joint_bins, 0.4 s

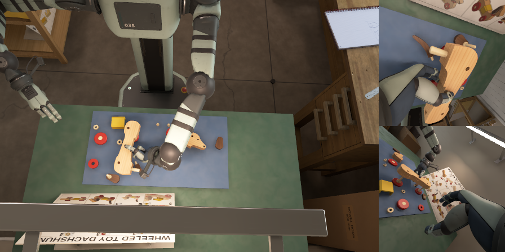R joints 151 106 42 129 51 -6 -99, 420 -288 187, 26 22 -94, 72 60 34, 62, tips 13 2 104, 20 77 105, 5 76 105, -9 34 55. L joints 82 4 81 34 70 -51 7, 515 -43 86, -45 -89 -8, -7 -5 100, 27, tips 14 -19 104, 19 -59 106, 5 -58 105, -8 -36 47. Torso joints 791. Base. Camera 755 123 1065, -32 6 -95, -1 100 6

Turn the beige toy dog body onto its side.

128 128 128 128 128 128 128 197 128 128 128 128 128 128 128 128 128 128 128 128 129 126 123 125 126 123 129 38 127 128 129 128 128 128 128 128 128 128 128 128 128 128 128 128
